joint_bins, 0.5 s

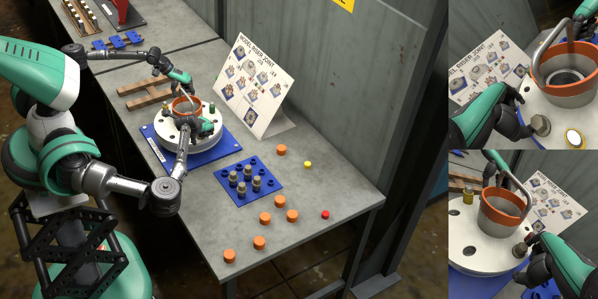R joints 86 49 -83 108 67 -53 34, 536 -64 952, 1 13 -99, 85 52 7, 34, tips 16 19 125, 15 91 125, 7 44 74, -10 40 66, -21 39 60. L joints 81 55 -74 94 83 -53 8, 593 184 956, 0 -14 -99, -87 50 -7, 31, tips 13 -13 124, 15 -75 125, 7 -43 74, -10 -40 66, -22 -39 60. Torso joints 247. Base. Camera -24 -1310 2220, 34 63 -70, 88 -48 -1

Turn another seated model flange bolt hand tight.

127 108 128 126 113 120 149 66 128 128 128 128 130 128 128 128 128 128 128 128 128 128 128 123 134 128 159 108 127 159 66 130 128 128 128 128 128 128 128 128 128 128 128 128 128 128 128 128 128 128
